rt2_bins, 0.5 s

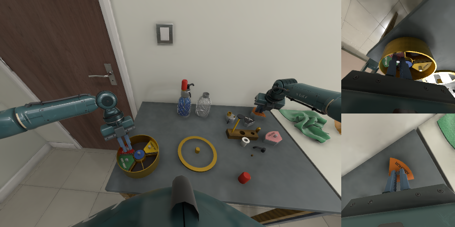R 665 -457 761, 35 -12 -93, -32 -95 0, 10. L 366 205 772, -30 -22 -93, 59 -81 0, 10. Base. Camera 113 7 1205, 74 6 -67, 8 -100 0

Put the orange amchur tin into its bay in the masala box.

0 128 128 128 128 128 128 254 128 128 122 128 128 128 254 128 128 128
